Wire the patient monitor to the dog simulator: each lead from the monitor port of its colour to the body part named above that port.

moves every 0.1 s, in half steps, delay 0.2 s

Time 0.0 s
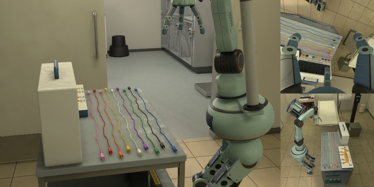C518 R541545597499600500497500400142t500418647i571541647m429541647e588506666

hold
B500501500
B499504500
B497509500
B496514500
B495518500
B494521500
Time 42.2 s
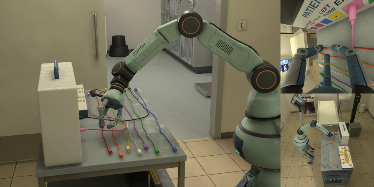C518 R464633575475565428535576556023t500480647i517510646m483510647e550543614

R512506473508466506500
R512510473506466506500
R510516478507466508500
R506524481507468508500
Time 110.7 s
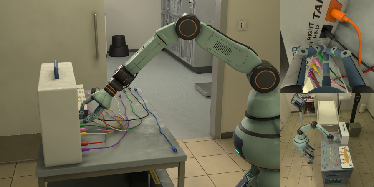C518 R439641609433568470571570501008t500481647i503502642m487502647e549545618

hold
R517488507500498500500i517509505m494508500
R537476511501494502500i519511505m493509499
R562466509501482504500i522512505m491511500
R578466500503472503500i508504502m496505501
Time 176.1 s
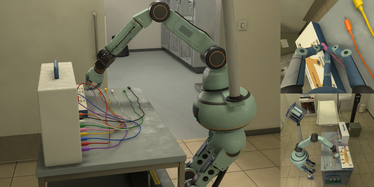C518 R428639724454577545546563438012t500479647i509504647m491506646e524537704

R496492495494504500500
R492484488488510502500
R487474481482514502500
R486466475475516502500
R483464474473518501500
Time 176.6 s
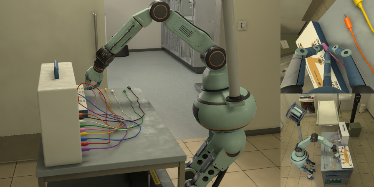C518 R427636722456580541541558430012t500479647i509504647m491506646e524537704

R482462472471520501500
R482464472469520502500
R483466474471520501500
R482468472471522501500
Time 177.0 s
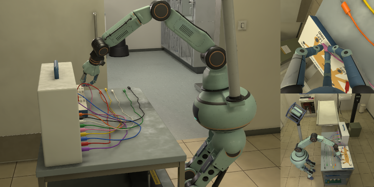C518 R424629716460586531531544416012t500479647i509504647m491506646e525536704

R482472470471520501500
R481474468469520502500
R481478468469520502500
R481482466471520501500
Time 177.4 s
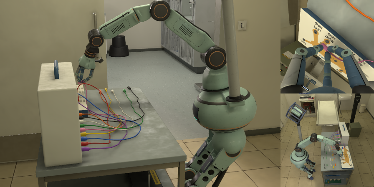C518 R419622709463592515514521403012t500479647i509504647m491506646e524537705

R480486464471520501500
R477490463469520502500
R478492465470520504500
R480496464472522503500
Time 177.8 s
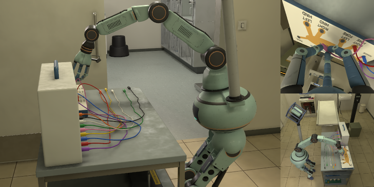C518 R415619702463593502501502400012t500479647i509504647m492506646e522540706

R480500464471520501500
R477500463469520502500
R477502463469520502500
R479502463472520503500
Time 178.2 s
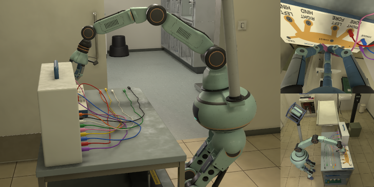C518 R411618693461591487485480403012t500479647i509504647m492506646e519543706

R479502463472520503500
R479502463469520502500
R479502463469520502500
R479502461471522501500
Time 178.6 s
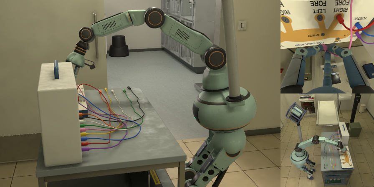C518 R406619684456586474471459413012t500479647i509504647m492506646e517546706

R478504459471522501500
R476508458470520504500
R478510459470520504500
R482518464472518503500
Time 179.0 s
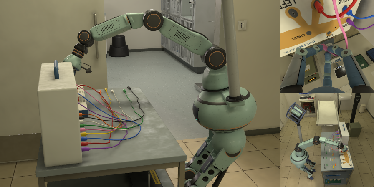C518 R401619676450578463459441430012t500479647i509504647m492506646e515549704

R484528471475516502500
R491534484484512501500
R496534495492506501500
R499520498
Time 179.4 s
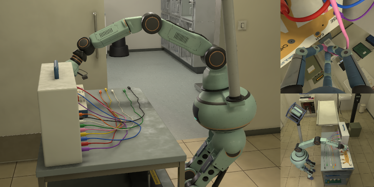C518 R396624668443569455452428449012t500479647i509504647m492507646e513553703

hold
hold
hold
hold
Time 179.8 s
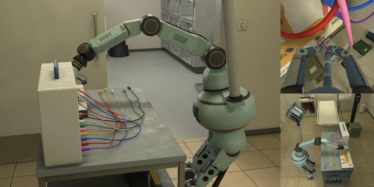C518 R396627668443568455452427452012t500479647i509504647m492507646e513554703

R500500500497506497500
R502500499496510495500
R502500499493516492500
R502500499489522487500
R502500499489524485500
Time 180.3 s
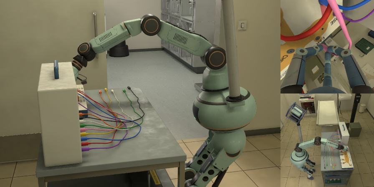C518 R396627668442569457446427458012t500479647i509504647m492507646e513553703

R502498499489526485500
R504500499489526485500
R504500499489524487500
R502500499492518490500
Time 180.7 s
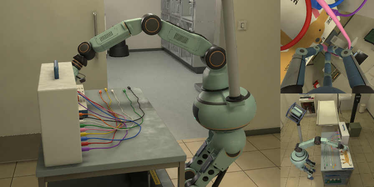C518 R397627668442572461431431476012t500479647i509504647m492507646e514552701

R500500500496512493500
R500502500
hold
hold
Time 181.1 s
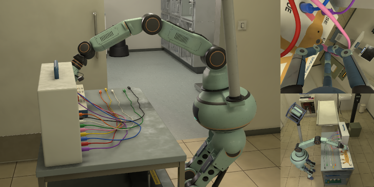C518 R397627668442573464426435486012t500479647i509504647m492507646e514552701

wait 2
R499508498499500498500
R501514497
R501516497
R500512500
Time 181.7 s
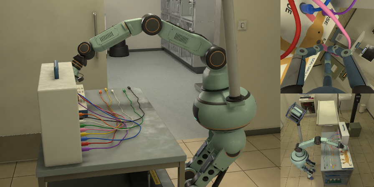C518 R397629667443574464425435486012t500479647i509504647m492507646e514553700

R500512500
R501512502
R503514501
R503518501
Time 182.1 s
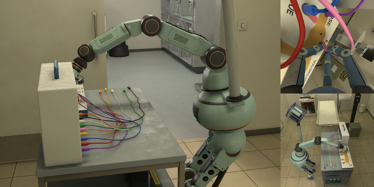C518 R397631667443573464425435486012t500479647i509504647m492508646e513554700

R503520501
R503520501
R503522501
R501526502
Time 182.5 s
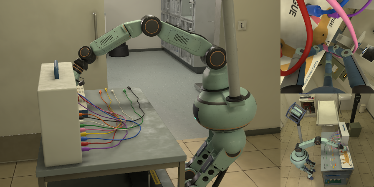C518 R398633668442573464426434486014t500479647i510506647m493510646e513554700

R501528502i492495496m504494497
R503530501
R502528499
R503522501m503493498
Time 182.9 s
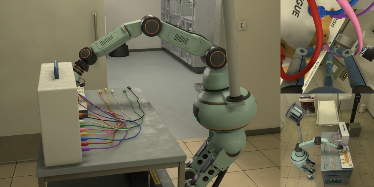C518 R398635668442573463426434486016t500479647i511508647m494512646e513555701

R503522501
R503518501
R497504499
R492490496
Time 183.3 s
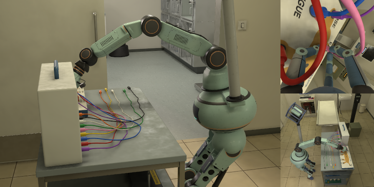C518 R398635668442573463426434486017t500479647i511509648m493513646e513554701

R495490497
Ri494499498m505497498
Ri495501498m509499497
R500500500i494501499m511498496
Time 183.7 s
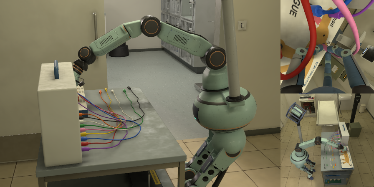C518 R398634668443574464425435486011t500479647i508502646m492507646e513555700

Ri493500498m512497496
Ri491500497m511496495
hold
hold
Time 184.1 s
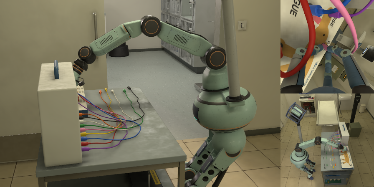C518 R398634668443574464425435486011t500479647i509503647m494508647e513554700

R508486504502498499500t500502500i510508499m487503499
R516472510504496499500i511510499m485503499
R523460518512490498500i513509499m483504500
R529460524520480498500i505503501m494502501
R531462532524476496500
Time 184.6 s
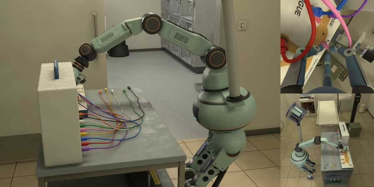C518 R401629670445576465426436480023t500481647i517511646m482509645e515550701

R533472536526476496500i498498501m503500501
R533480537528474495500
R534486539528474495500
R533488542526476496500
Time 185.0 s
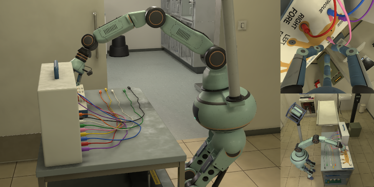C518 R409622678454584472431446452024t500481647i517510647m483510647e520543703

R532492540526476496500
R532492540528474495500
R532494540528474495500
R531494538526476496500
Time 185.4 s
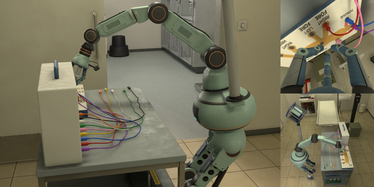C518 R416620687460590480440458432023t500481647i517510647m483510647e523538705

R531496538526476496500
R531498538528474495500
R531500538528474495500
R531500538528476495500
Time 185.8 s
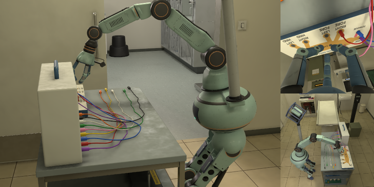C518 R424619697466594493455478413023t500481647i517510647m483510647e527534706

R531500538526476496500
R531498536526474496500
R529500537528476495500
R531500538528476495500
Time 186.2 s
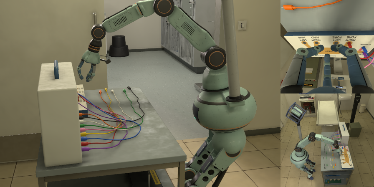C518 R430619704469595504470494405023t500481647i517510647m483510647e531530706

R531502538526476496500
R531502538526476496500
R533504537528474495500
R533508537528474495500
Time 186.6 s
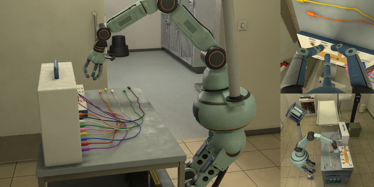C518 R437620713470594518488515402023t500481647i517510647m483510647e535526707

R531510538526476496500
R531512536526476496500
R533516537528476495500
R531522536526476496500
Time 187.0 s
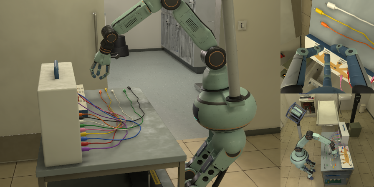C518 R444622722468590531508535407023t500481647i517510647m483510647e539522707

R531524536527474498500
R531526538528474497500
R531530538528476495500
R528534535526476496500
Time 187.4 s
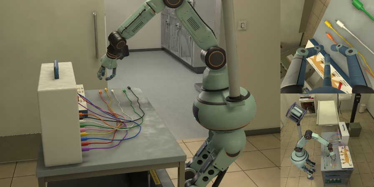C518 R452627731463582543529554421023t500481647i517510647m483510647e541521708

R526540534526476496500
R518544528526476496500
R509548522524478496500
R502544514516486499500
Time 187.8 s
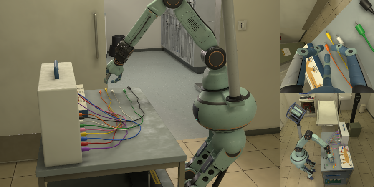C518 R456635737458576550542565437023t500481647i517510647m483510647e539522708

R499536509508492499500
R499522504
hold
hold
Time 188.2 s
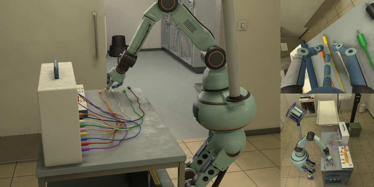C518 R456642740455572553547569446023t500481647i517510647m483510647e534526708

hold
hold
R487506511
R475514521
R475520525500498500500
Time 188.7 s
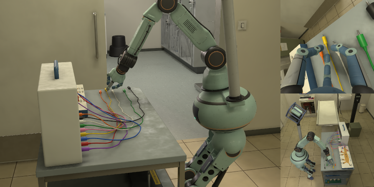C518 R455643741455572553547570446023t500481647i517510647m483510647e533527709

R478522522
R484522516
R490520508
R496512501
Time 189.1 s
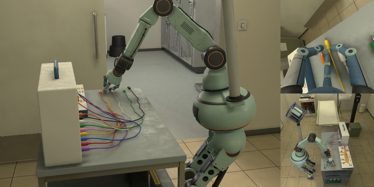C518 R450648745455572553547569446023t500481647i517508646m483510647e529532711

hold
Ri500504501
Ri500505501m498504502
Ri490497501m510496500
Ri483494494m516493495
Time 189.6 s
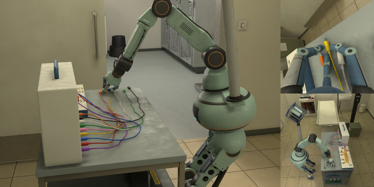C518 R450648746454572552547570446020t500481647i517507646m484507645e528532711

Ri484494494
R498502501i491499497m510498496
Ri494502499m508501497
hold
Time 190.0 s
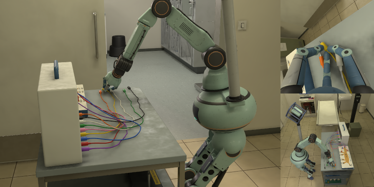C518 R450649746454572552547570446009t500481647i509502645m492502645e528533711

Rm508500497
hold
hold
hold
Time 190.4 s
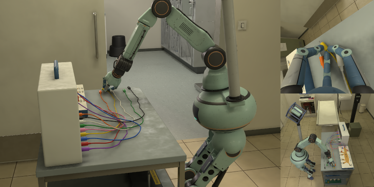C518 R450649746454572552547570446010t500481647i510504646m492504645e528533711

R501484497497502499500
R503468497493504498500
R503456497484506497500
R503456497479508494500
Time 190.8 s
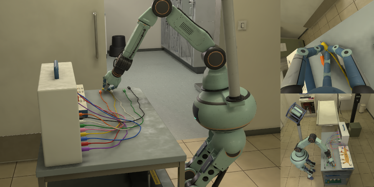C518 R450646745456573551547568444010t500481647i510504646m492504646e530530711

R501470497486506496500
hold
hold
R496492493493504498500
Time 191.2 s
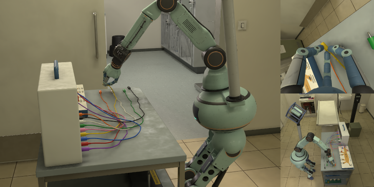C518 R451640744459579545546561436010t500481647i510504646m492504646e534526713

R489484487486506496500
R482478478479508494500
R478474471475512494500
R476470466470514493500
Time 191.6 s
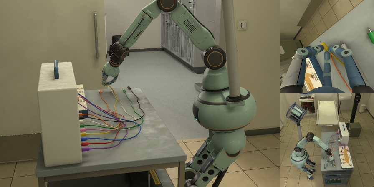C518 R449637742463584540545553428010t500481647i510504646m492504646e535526713

R475470464468512492500
R476470466468512492500
R476470466468514492500
R477472468468514492500
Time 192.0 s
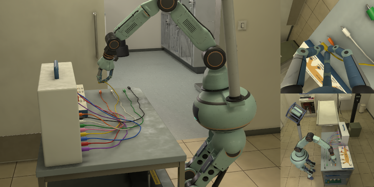C518 R444630734471593523540533414010t500481647i510504646m492504646e535526714

R477472468468514492500
R477474468468514492500
R477476468468514492500
R475482468468512492500
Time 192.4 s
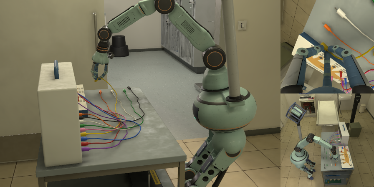C518 R439624726479598502531509405010t500481647i510504646m492504646e531529716

R474484466468512492500
R475486464468514492500
R475486464468514492500
R474490466468514492500
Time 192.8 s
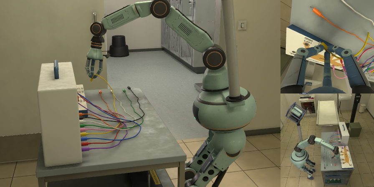C518 R433620718484597480521484404010t500481647i510504646m492504646e526535718

R474494464468514492500
R473498463468514492500
R472500461468514492500
R472502461468514492500
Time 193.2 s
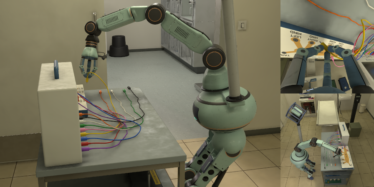C518 R428619709487591460509461409010t500481647i510504646m492504646e520544721

R472504461468512494500
R472506461467514494500
R472508461468514492500
R475518464470514491500
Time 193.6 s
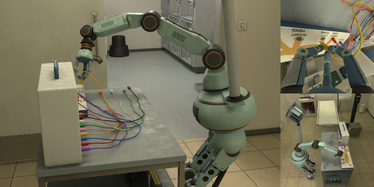C518 R422619700487579440498439420010t500481647i510504646m492504646e514553722

R480530471473512494500
R488536483480508496500
R496534493
R499520498
